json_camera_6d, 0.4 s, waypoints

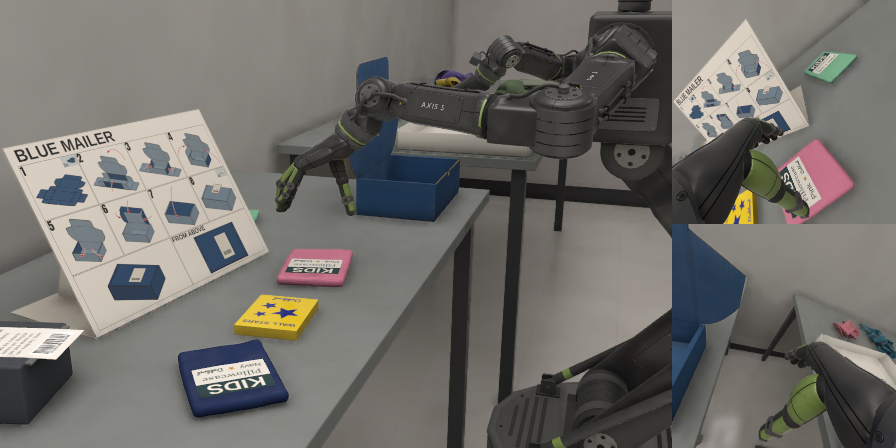R 314 -258 1919, -11 97 19, -72 -21 66, 96, tips 15 -12 123, 21 105 124, 4 106 125, -12 107 122, -28 104 102. L -32 -31 1289, -3 96 29, 97 10 -21, 96, tips 15 12 123, 21 -106 124, 4 -106 125, -13 -107 122, -28 -101 104. Base. Camera 466, -1 -95 -30
{"right": {"position": [0.314, -0.258, 1.919], "rotation": [-0.681, 0.066, -0.730, -0.724, -0.215, 0.656], "gripper": 0.096, "thumb": [0.015, -0.012, 0.123], "index": [0.021, 0.105, 0.124], "middle": [0.004, 0.106, 0.125], "ring": [-0.012, 0.107, 0.122], "little": [-0.028, 0.104, 0.102]}, "left": {"position": [-0.032, -0.031, 1.289], "rotation": [0.231, -0.271, 0.935, 0.973, 0.096, -0.212], "gripper": 0.096, "thumb": [0.015, 0.012, 0.123], "index": [0.021, -0.106, 0.124], "middle": [0.004, -0.106, 0.125], "ring": [-0.013, -0.107, 0.122], "little": [-0.028, -0.101, 0.104]}, "base": [0.000, 0.000, 0.000]}

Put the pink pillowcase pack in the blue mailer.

{"right": {"position": [0.317, -0.259, 1.926], "rotation": [-0.767, 0.022, -0.641, -0.627, -0.239, 0.742], "gripper": 0.096, "thumb": [0.015, -0.011, 0.124], "index": [0.021, 0.106, 0.124], "middle": [0.004, 0.107, 0.125], "ring": [-0.012, 0.106, 0.121], "little": [-0.028, 0.104, 0.102]}, "left": {"position": [-0.033, 0.000, 1.282], "rotation": [0.133, -0.289, 0.948, 0.991, 0.032, -0.129], "gripper": 0.096, "thumb": [0.015, 0.012, 0.123], "index": [0.021, -0.105, 0.124], "middle": [0.004, -0.106, 0.126], "ring": [-0.012, -0.107, 0.121], "little": [-0.029, -0.104, 0.102]}, "base": [0.000, 0.000, 0.000]}
